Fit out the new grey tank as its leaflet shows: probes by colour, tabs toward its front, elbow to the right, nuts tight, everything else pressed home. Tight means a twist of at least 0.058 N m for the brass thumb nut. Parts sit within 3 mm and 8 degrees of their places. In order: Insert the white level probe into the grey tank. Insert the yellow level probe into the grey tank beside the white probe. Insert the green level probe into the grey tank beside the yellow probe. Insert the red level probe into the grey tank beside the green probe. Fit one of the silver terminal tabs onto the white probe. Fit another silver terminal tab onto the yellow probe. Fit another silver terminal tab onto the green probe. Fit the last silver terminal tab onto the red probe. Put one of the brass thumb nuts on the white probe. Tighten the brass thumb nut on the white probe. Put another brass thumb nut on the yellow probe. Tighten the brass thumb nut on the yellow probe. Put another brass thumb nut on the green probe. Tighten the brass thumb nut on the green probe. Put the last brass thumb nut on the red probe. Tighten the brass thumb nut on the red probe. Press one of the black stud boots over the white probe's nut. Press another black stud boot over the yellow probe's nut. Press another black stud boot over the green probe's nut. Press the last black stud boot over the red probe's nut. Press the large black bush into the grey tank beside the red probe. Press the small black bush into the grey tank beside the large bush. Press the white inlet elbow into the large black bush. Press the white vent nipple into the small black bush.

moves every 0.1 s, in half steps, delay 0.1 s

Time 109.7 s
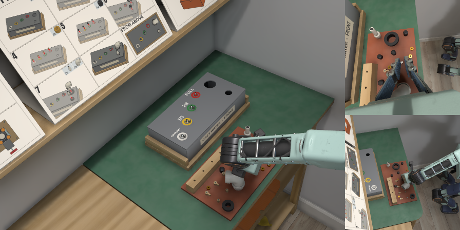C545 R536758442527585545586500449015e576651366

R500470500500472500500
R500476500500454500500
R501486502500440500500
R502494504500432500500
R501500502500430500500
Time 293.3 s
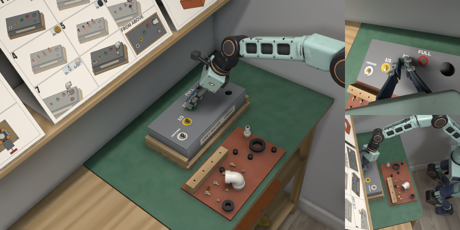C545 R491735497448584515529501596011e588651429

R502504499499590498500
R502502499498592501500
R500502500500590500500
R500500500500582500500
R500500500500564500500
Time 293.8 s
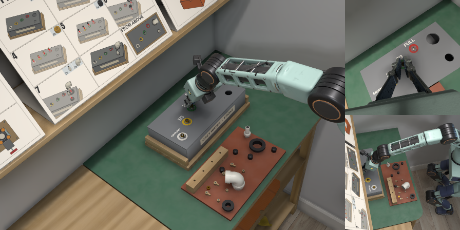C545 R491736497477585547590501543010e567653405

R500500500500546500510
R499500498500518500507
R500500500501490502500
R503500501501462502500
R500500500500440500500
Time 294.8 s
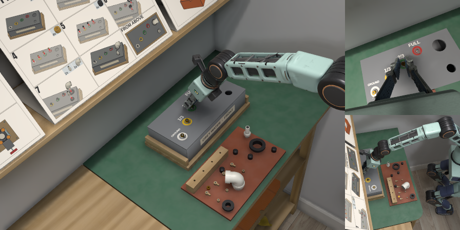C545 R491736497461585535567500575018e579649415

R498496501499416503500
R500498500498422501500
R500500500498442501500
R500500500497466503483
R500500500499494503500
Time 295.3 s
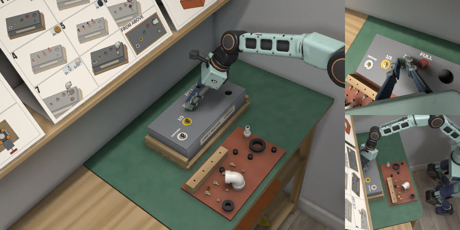C545 R491735497447585500501500600018e589657437

R501502502500520500500
R500502500499546498500
R502502499499568498500
R502504499499580498500
R502504499497586499500
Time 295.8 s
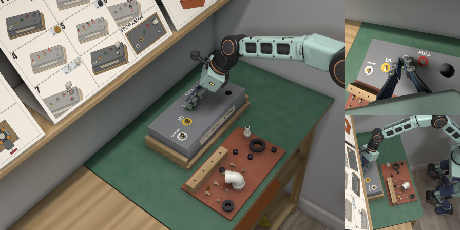C545 R490735498448585514527500596010e588652429

R502504499497590499500
R502504499497592499500
R502502499500588500500
R501502497500584500500
R501500497500572500500
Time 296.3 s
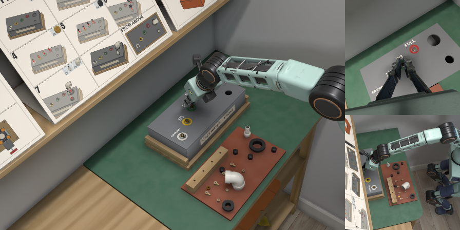C545 R491736498475585546589500546010e568653406

R499500498500550500500
R499500498501524502510
R499500498501496502507
R499502498500468500500
R500500500500444500500
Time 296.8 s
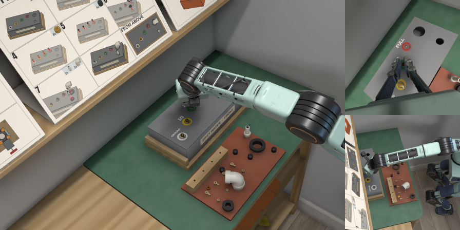C545 R491736497494585552599500512017e559661401

R501500502498426501500
R500500500498416501500
R500500500498410501500
R499498498498410501500
R500498500499410503500
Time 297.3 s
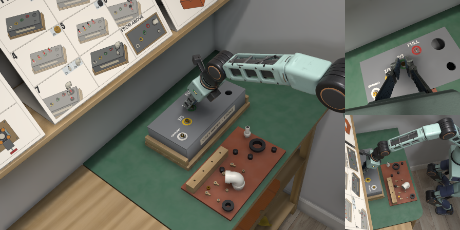C545 R491736497462585536569500572017e577649414

R498496501499412503500
R500498500499418503500e531546585
R500500500499438503500
R500502500498458501500
R500500500498478501500
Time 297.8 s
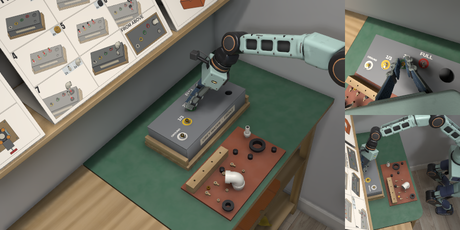C545 R491735497446584501503500600017e589656436

hold
hold
hold
hold
hold
R500500500500512500483
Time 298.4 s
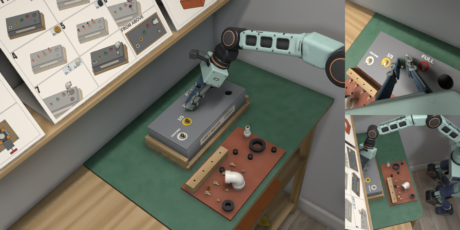C545 R491735497446584496493501600017e589659439

R500502500500526500500
R498500501500548500500
R500500500499568498500
R502502499499580498500
R502502499499586498500
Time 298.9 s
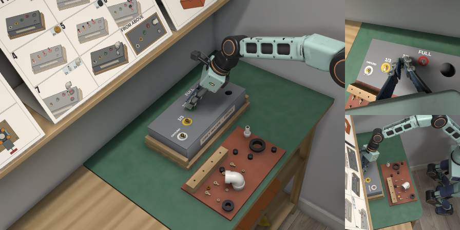C545 R491736497448584514527501596011e588652429

R502502499499590498500
R502502499499592498500
R502500499499588498500
R502500499499582498500
R502500499500568500500
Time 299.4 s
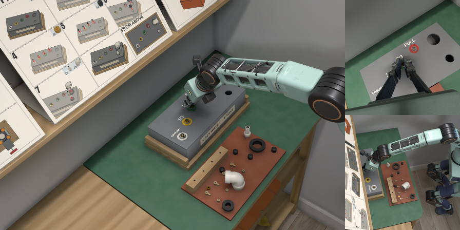C545 R491736498476585547589501545010e568653405

R499500498502548499500
R499500498500522500510
R499500498500496500507
R500500500501468502500
R501500502500444500500
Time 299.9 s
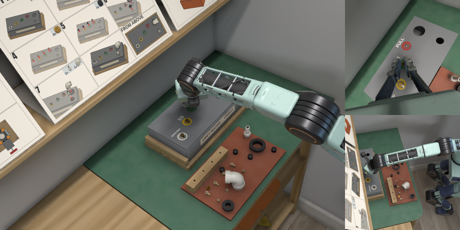C545 R491736497494585552599500511018e558662401

R503500501498426501500
R500500500498414501500
R500498500498410501500
R499498498500410500500
R497498499499410503500
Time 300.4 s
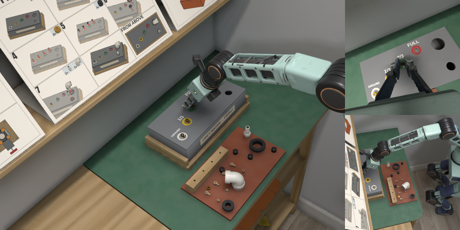C545 R491736497462585536570500572017e577649414

R498496501499412503500
R501498502499420503500
R500500500497438503500
R500500500496460502483
R500500500498488501500
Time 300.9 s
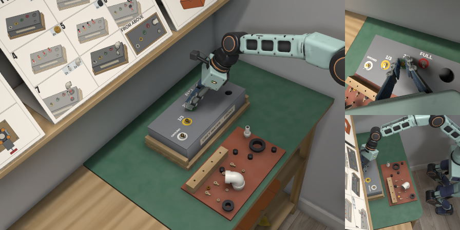C545 R491735497446584501503500600017e590657437

R500502500500514500500
R500502500500542500500
R500502500500564500500
R500502500499580498500
R500504500499588498500
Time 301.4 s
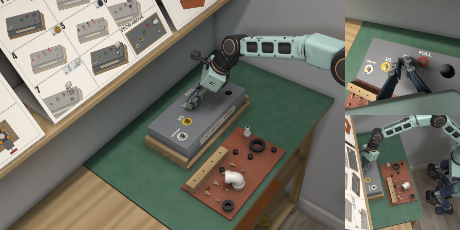C545 R491736497448584512524501597010e589652431

R502504499499590498500
R503504501497590499500e412516402
R502502499498590501500
R500502500500584500500
R500500500502572499500
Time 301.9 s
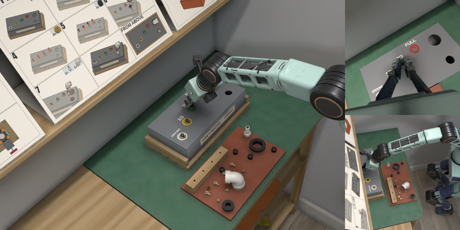C545 R491736497474585546588501547010e569652406

R500500500500554500500
R500500500500530500510
R500500500500500500507
R500500500500474500500
R502500499500448500500
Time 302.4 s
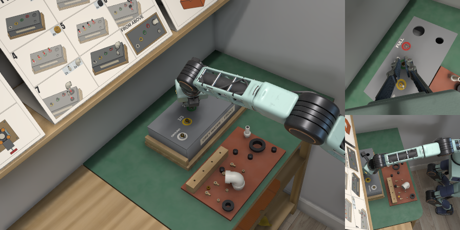C545 R491736497494585552599500510017e558662401

R500502500500430500500
R500502500498418501500
R499500498498412501500
R500496500499408503500
R497496499499408503500
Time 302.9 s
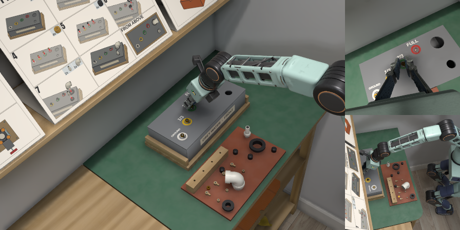C545 R491737497464585538573500569017e576649413

R498496501499414503500
R498498501499418503500
R500500500498434501500
R501500502498454501483
R500500500498482501500
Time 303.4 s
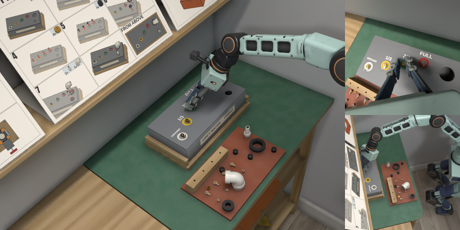C545 R491735497447585503505500600017e590656436

R500502500498510501500
R500502500500538500500
R500502500500560500500
R500502500500576500500
R500504500499586498500
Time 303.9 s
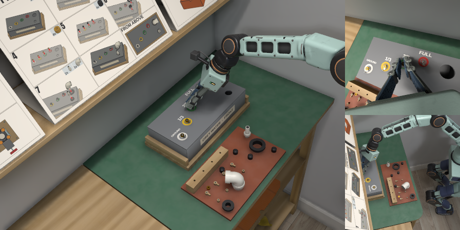C545 R491736497448584511522501598010e589653432

R500504500497590499500
R502504499497590499500
R502502499500590500500
R500502500500586500500
R500502500500576500500
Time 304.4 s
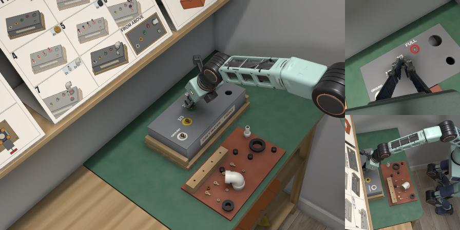C545 R491736497473585546587501549010e570652407

R500500500500558500500
R500500500500534500510
R500500500500506500507
R499502498500478500500
R500500500500452500500e540454503
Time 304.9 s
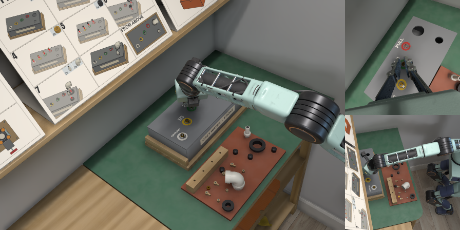C545 R491736497495585552600500509018e558662402

R500500500500432500500
R502502499498418501500
R502502499498412501500
R500498500498410501500
R497496499498408501500
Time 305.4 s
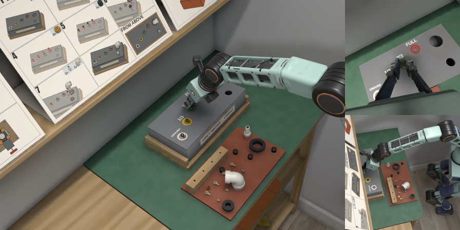C545 R491737497465585539575500566017e575650412

R498496501499412503500
R498498501499416503500
R500498500499430503500
R501500502497452503500
R500500500498472501500
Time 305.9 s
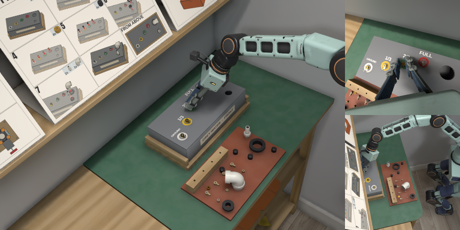C545 R491736497447585504508500600017e590655435

R500500500498486501500
hold
hold
hold
hold
R500502500
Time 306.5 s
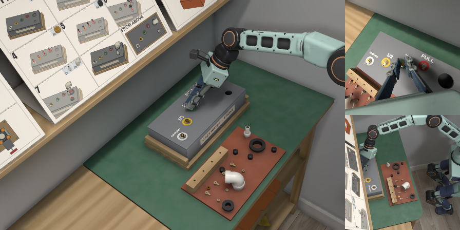C545 R491735497446584496494501600017e590659440

R497502499
hold
hold
hold
R501500502500512500483
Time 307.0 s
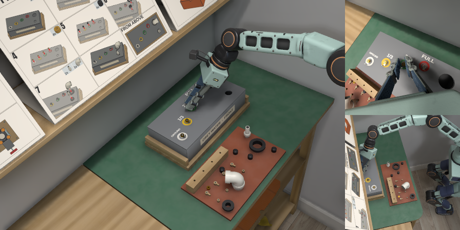C545 R491736497446584496495501600017e590659440

R501500502500528500500
R502500499502548499500
R502500499501566497500
R502500499499580498500
R503500501499588498500
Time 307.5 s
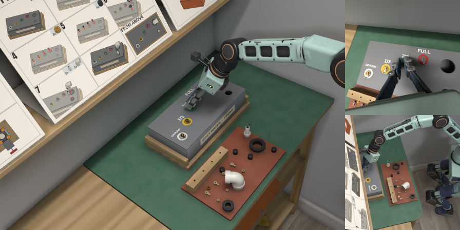C545 R491736497450585518536501593010e588652430

R503500501499590498500
R503500501499592498500
R502500499500590500500
R502498499502582499500
R502498499500568500500
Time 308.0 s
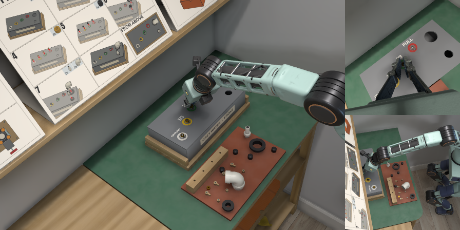C545 R491737498480585549593501537010e568653406

R502498499500550500500
R502498499500524500510
R501498497500496500507
R500498500500468500500e524470496
R501500502500442500500
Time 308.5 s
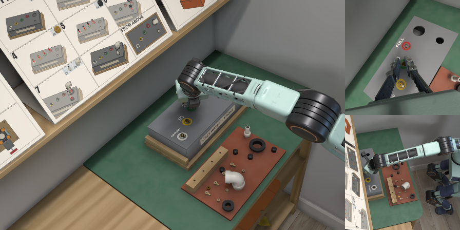C545 R491737497493585552599500513017e558662402

R500502500500426500500
R502502499498416501500
R499502498498410501500
R498498501499408503500
R497496499499410503500
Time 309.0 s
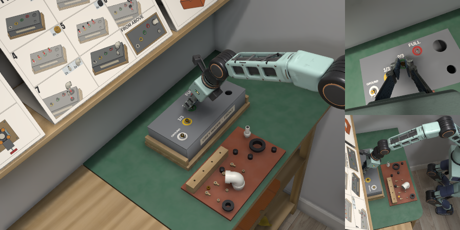C545 R491737497460585534565500576017e577649414

R498496501499412503500
R498498501498418501500
R500498500498438501500
R500500500497462503483
R499500498499488503500
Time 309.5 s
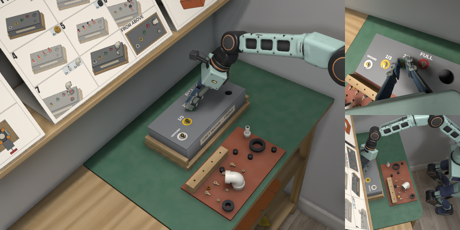C545 R491736497447585500501500600017e590656437

R500502500500514500500
R500500500500542500500
R500502500500564500500
R500502500499578498500
R500502500497586499500
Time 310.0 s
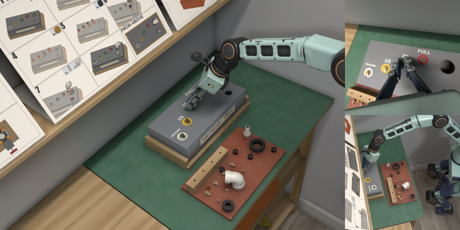C545 R491736497449584517533501594010e589652430

R503502501497590499500
R503502501499590498500
R502502499499590498500
R502500499502586499500
R500500500502574499500
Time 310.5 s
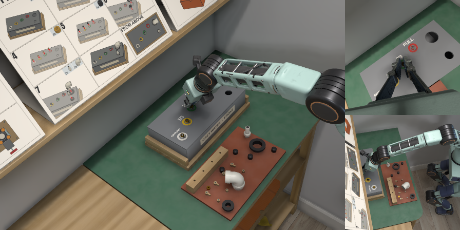C545 R491737497479585548592501538010e569652407

R500500500502552499500
R500500500500528500510
R502500499500500500507
R502500499500474500500
R500500500500448500500
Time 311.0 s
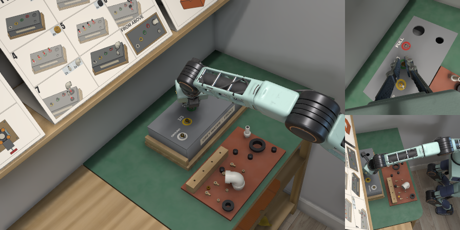C545 R491737497494585552599500511017e558662402

R500500500500430500500
R500500500498416501500
R499500498498412501500e588462576
R500500500499408503500
R497498499499408503500
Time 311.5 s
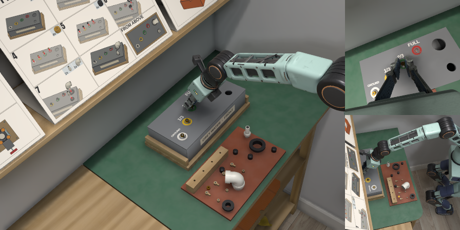C545 R491737497462585536568500573017e576649413

R499496503499412503500
R498496501499418503500
R500498500498432501500
R501500502498454501483e504538546
R500500500498482501500
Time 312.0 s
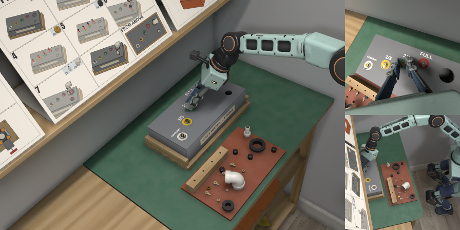C545 R491736498447585501503500600017e590656436

R500502500498510501500
R500502500500538500500
R500502500500560500500
R500502500500576500500
R500504500499586498500
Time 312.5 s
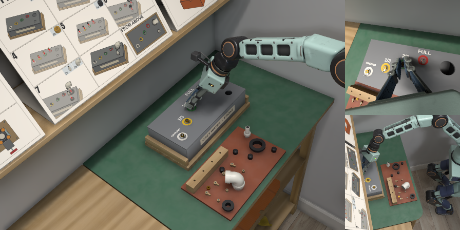C545 R491736497449584516530501595010e589652431

R500504500497590499500
R501504502497590499500
R501502502500590500500
R500502500502586499500
R500500500500578500500
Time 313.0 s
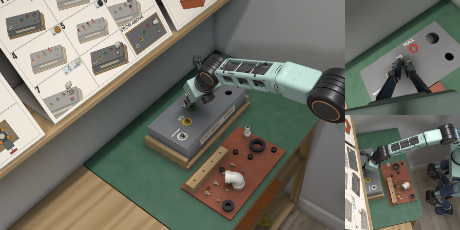C545 R491736497478585548591501541010e570652407

R500500500500556500500
R500500500500532500510
R500500500501506502507
R500502500501480502500
R500500500500452500500
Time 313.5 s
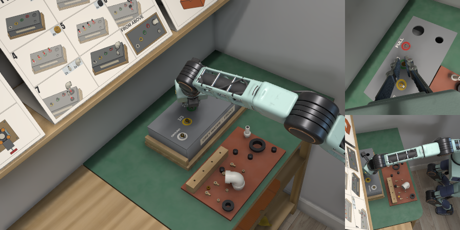C545 R491737497495585552600500510018e558663402

R500500500500432500500
R502500499498420501500
R500500500498412501500
R500500500500408500500
R499498498500408500500
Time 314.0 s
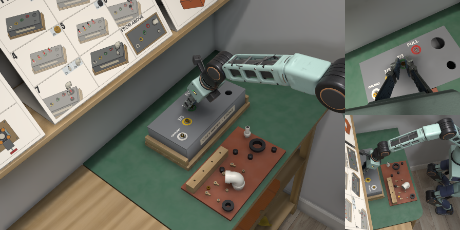C545 R491737497463585537571500570018e575650412

R498496501499410503500
R498496501497416503500e545540594
R501498502497430503500
R499500498498450501500
R501500502498470501500
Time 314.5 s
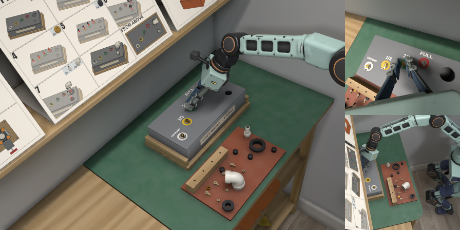C545 R491736497447584502505501600018e590655435

hold
hold
R500500500
hold
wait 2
R500500500500512500483
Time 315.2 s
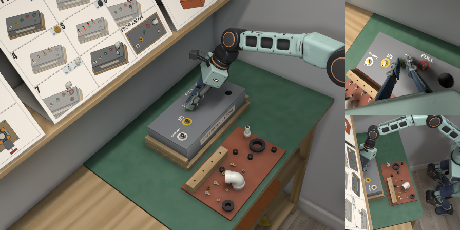C545 R491736497446584497496501600018e590659439

R500500500500526500500
R499500498502548499500
R500502500502568499500
R500502500499580498500
R500502500497588499500
